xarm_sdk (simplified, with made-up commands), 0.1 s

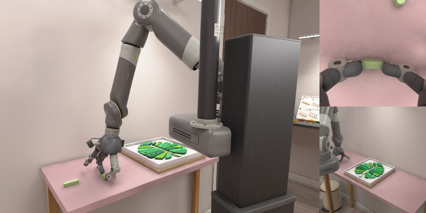R 318 379 867, 0 18 -98, 95 31 5, 30, tips 0 -29 158, 30 122 160, 0 25 161, -30 125 157. Base. Camera -535 515 1259, 91 -41 -12, -41 -91 1
arm.set_servo_cartesian([317.9, 378.7, 866.9, 176.8, -9.7, 108.6])
arm.set_gripper_position(167)
arm.move_thumb(0.0, -28.5, 158.0)
arm.move_index(30.3, 121.8, 159.6)
arm.move_middle(0.0, 24.6, 160.6)
arm.move_ring(-30.3, 124.7, 157.0)
base.move(0.0, 0.0, 0.0)

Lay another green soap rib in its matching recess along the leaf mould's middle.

arm.set_servo_cartesian([317.7, 379.0, 866.7, 176.8, -9.7, 108.6])
arm.set_gripper_position(159)
arm.move_thumb(0.0, -28.0, 156.9)
arm.move_index(30.3, 120.9, 160.6)
arm.move_middle(0.0, 22.4, 159.4)
arm.move_ring(-30.3, 120.9, 160.3)
base.move(-0.1, 0.0, 0.0)
